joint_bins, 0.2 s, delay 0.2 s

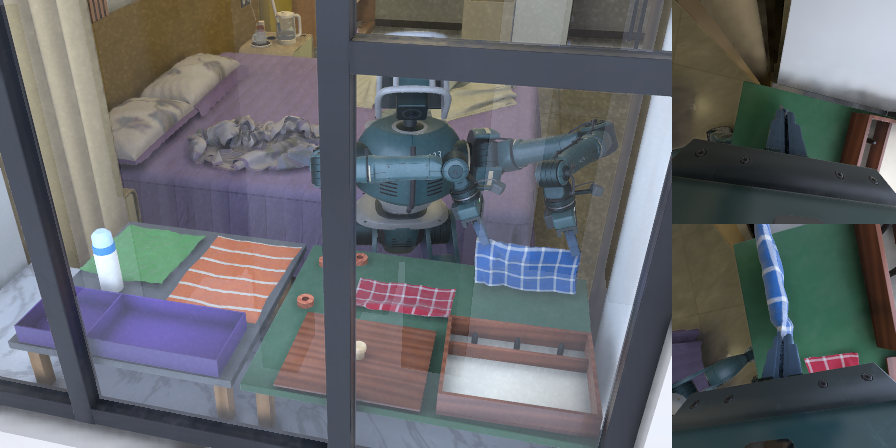R joints 112 4 -89 87 -72 69 8, 406 152 148, 10 40 -91, 97 -23 0, 2. L joints 132 53 -118 101 94 -102 -65, 459 357 148, 10 36 -93, 97 -25 1, 2. Torso joints 199. Base. Camera 1857 -214 1053, -86 0 -51, 1 100 -1

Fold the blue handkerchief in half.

128 128 128 128 128 128 128 12 128 128 128 128 128 128 128 13 128 128 128 128
